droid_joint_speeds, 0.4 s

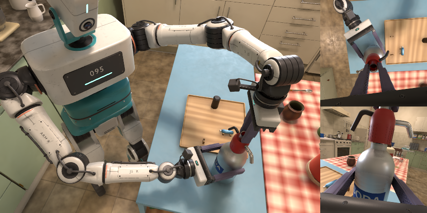R joints 56 -3 -77 55 -26 11 -101, 580 274 950, 37 92 -9, 93 -37 0, 96. L joints 110 30 -92 56 -80 106 -106, 578 265 1116, 1 1 -100, -72 69 0, 25. Torso joints 368. Base. Camera 695 -150 1677, -50 38 -78, 60 80 0

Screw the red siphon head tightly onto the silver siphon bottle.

[0.00, 0.00, 0.00, 0.00, 0.00, 0.00, 0.00, 0.33, -0.05, 0.02, 0.10, 0.04, -0.08, 0.02, -1.81, 1.00, 0.000, 0.000, 0.000, 0.000]
